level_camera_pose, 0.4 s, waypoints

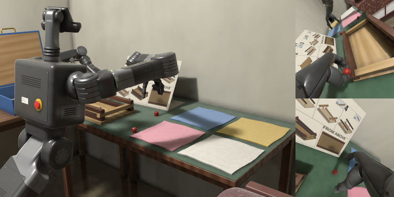R 9 465 1623, -1 100 0, 82 1 57, 94, tips 15 -7 124, 24 101 126, 6 104 125, -10 40 66, -22 39 60. L -346 478 1896, 0 100 0, -86 0 50, 14, tips 14 -32 124, 24 -62 126, 6 -61 125, -10 -43 56, -22 -42 51. Base. Camera 1349, -1 29 96, 100 3 0
R502616656499600500582501557094t500500500i500500500m500500500r500500500l500500500 L414619724500600500414500550014t500500500i500500500m500500500r500500500l500500500 B500500500

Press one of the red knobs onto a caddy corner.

R506622656500600500582500557082t500507500i500494500m500493500l501500499 L414619724500600500414500550000t504478492i497517493m499507497l501501500
